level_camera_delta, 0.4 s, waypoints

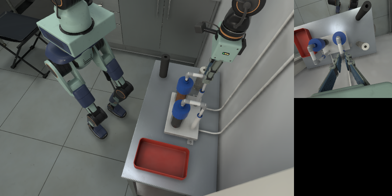R 223 492 408, -3 100 1, 23 0 97, 14. Base. Camera 709, 2 84 54, 100 -2 0

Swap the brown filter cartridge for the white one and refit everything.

R500496500502500507487 B500500500
